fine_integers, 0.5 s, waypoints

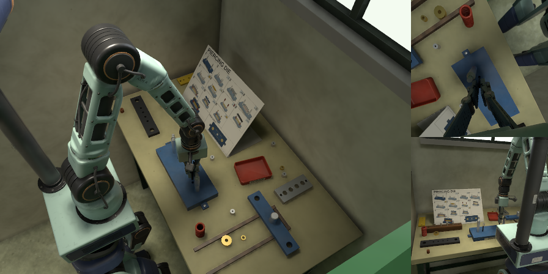R 343 18 110, 0 0 -100, -96 26 0, 7. Base. Camera 91 -506 1099, 30 52 -80, 88 -48 2
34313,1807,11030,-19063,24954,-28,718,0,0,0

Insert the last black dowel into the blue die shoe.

34377,1817,9339,-19023,24941,-4,1,-3,3,2
